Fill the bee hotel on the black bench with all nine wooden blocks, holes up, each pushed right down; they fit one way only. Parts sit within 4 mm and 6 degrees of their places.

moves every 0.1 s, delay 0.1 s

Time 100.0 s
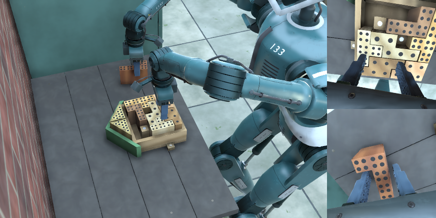C548 R476779549500600500510500401041e523713605 L500765484499600500478500598056e536677426

R500500500 L546500454500508499500
L542500459500507499500
L531500470499505499500e522501468
L520501481499503500500e514508475
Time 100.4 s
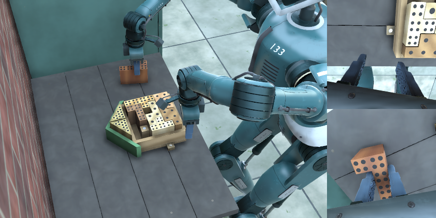C548 R476779549500600500510500401024e523713605 L519765465500600501490499600056e549672406

L509501491500502500500
hold
hold
hold
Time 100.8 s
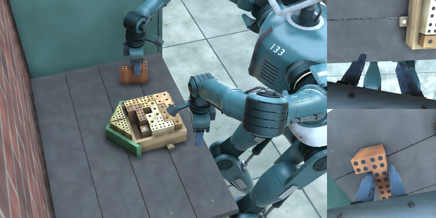C548 R476779549500600500510500401024e523713605 L525765459499600501493499600056e553674399

R500491500
R500480500
R500464500
R500452499
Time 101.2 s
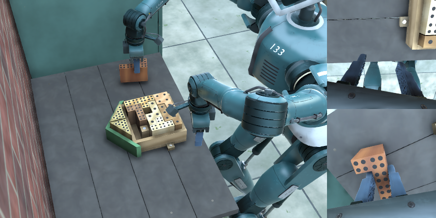C548 R476775549500600500510500401024e524712606 L525765459500600500493500600056e553674399

R499453496500502500500
R498463489500505500500
R495479474500513500500e487489481
R492492457500522500500e480491469
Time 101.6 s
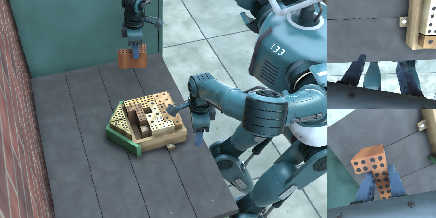C548 R475757547500600500507500400024e523705605 L525765459500600500493500600056e553674399

R492499441500529500500e474494455
R495499432499534500500e474496447
R499499428499536500500e478495443
R502500429499537501500
